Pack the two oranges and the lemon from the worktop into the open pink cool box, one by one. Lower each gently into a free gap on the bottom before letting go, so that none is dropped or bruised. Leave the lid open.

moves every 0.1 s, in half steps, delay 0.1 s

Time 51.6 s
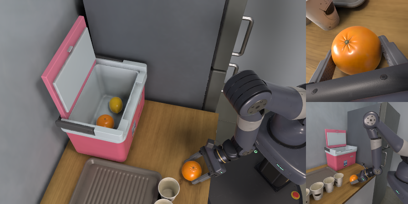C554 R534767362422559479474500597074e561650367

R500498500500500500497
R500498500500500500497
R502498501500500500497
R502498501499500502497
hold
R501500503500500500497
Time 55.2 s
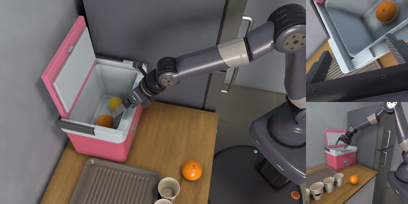C554 R471706396437577499549541577097e587622395

R443514541484524476500
R450524537483522478500
R453534535482522480500
R461540530482522480500
R469542528482522483500
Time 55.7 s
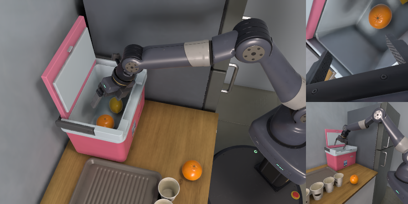C554 R457713406454589497572539557097e567636400

R480536521487516487500
R490524513491510492500
R497510505495504497500
hold
hold
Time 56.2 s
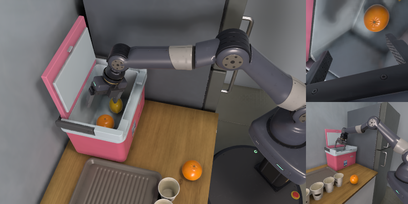C554 R453720411462592493582537545097e558648404

hold
hold
hold
R504496498
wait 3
R500510504498504499500
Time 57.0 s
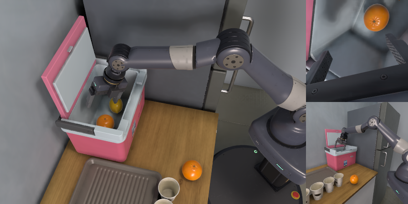C554 R453720410462592493581537545097e558647404

R496526511497506498500
R486550520494510494500
R479566527492514493500
R484578530493516491500
R494578529493516489500
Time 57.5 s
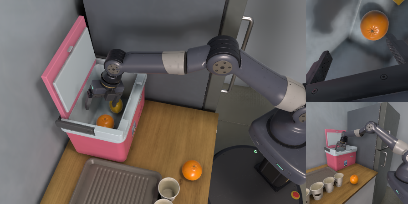C554 R450732415466594492587535536097e553656407

R506580517494512487500
R514580508494508487500
R513574494494506490500
R506570485494506490500
R501558479495504492500
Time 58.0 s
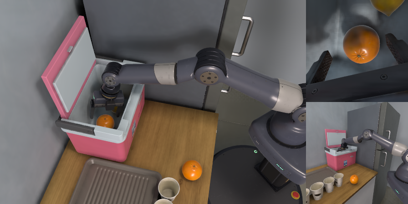C554 R451754417476596489593526525097e546671410

R499544483495504497500
R498526487497504498500
R500514493
R500504496498502499500
hold
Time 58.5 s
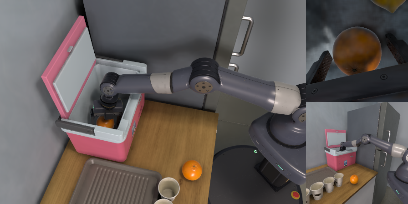C554 R450763414479597487595524521097e543681409

hold
R502498501500500500497
hold
R503498499500500500497
R503498499500500500497
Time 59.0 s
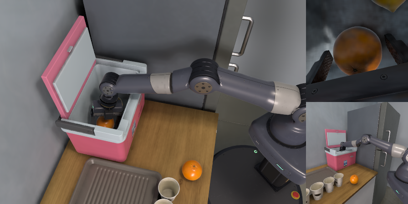C554 R450763414479597486595523521092e543682409

R503498499499500502497
R503498499499500502497
R502496501502500501497
R502498501502500501497
R503498499500500500497
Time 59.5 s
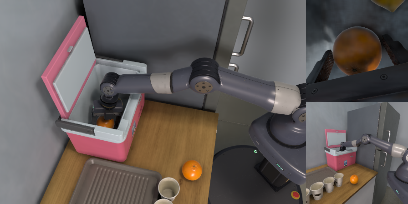C554 R450763414479597486595524521085e543681409

R503498499500500500497
R502498501500500500497
R503498499500500500497
R503498499500500500497
R503496499500500500497
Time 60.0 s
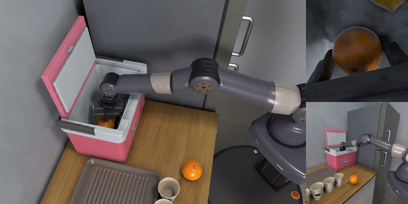C554 R450763414479597486595524521077e543681409

R502498501500500500497
R502498501500500500497
R503498499500500500497
hold
R503498499500500500497
R503498499500500500497
R503498499500500500497
R503498499499500502497
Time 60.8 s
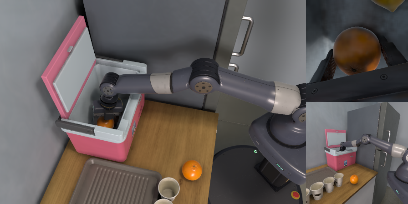C554 R450763414479597486595523521072e543681409

R502498501499500502497
R502498501500500500497
hold
R503498499500500500497
hold
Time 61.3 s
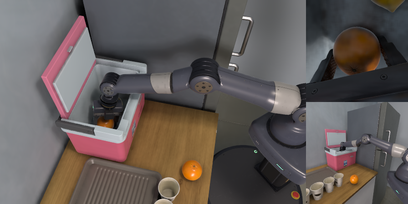C554 R450763414479597486595524521071e543681409

R502496501
R502494504500500500497
R503490511
R503488518
R503490525
R504496528
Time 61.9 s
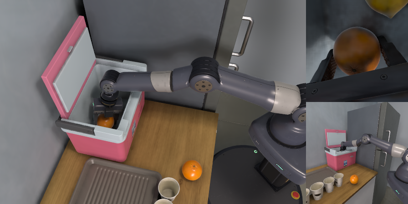C554 R450762416479597486595524521071e543681410

R503498525
R504502516
R503502511
hold
R502498501
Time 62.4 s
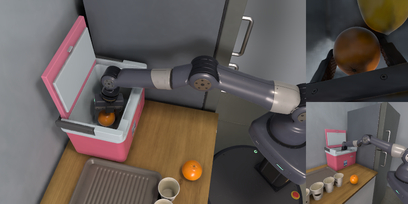C554 R451763422479597486595524521071e543682413

R503498499
hold
hold
R503498499
R503500499500500500516
hold
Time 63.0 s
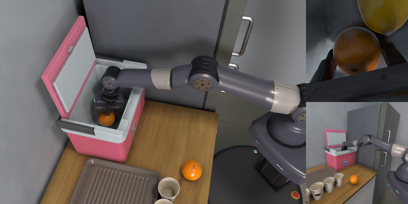C554 R451763421479597486595524521071e543683413

hold
hold
hold
R504492500
R506482501496500500500
R508466502494502499500
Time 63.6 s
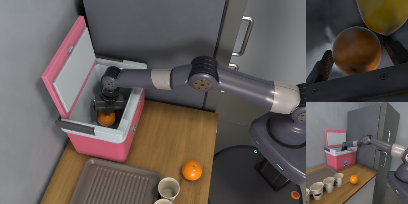C554 R451763421479597486595523521087e543682413

R511456502492504498500
R511438497488506497500
R512426496486508496500
R511414493485510498500
R511406490482510499500
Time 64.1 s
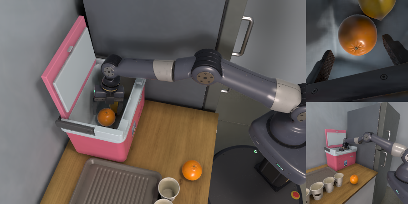C554 R453750421480596478596523514087e545676415

R512402488481510500500
R511404486482508503500
R513406482481508505500
R514414480482508503500
R515434483485508502500
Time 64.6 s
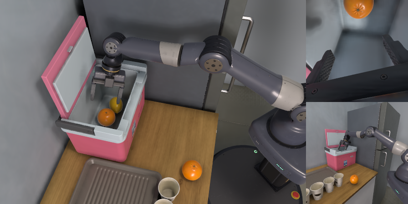C554 R455727418477591466597526502087e551663416

R512458488489504503500
R509480493495502501500
R504494498
hold
hold
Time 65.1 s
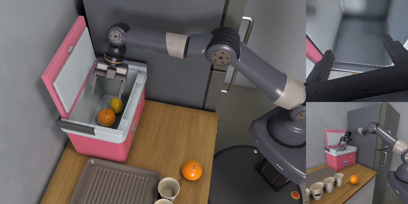C554 R457714415473587458596527495087e554656416

R504484493496502502519
R509470485490504506500
R526460471484506507500
R546460458477506507500
R566472451475506506500
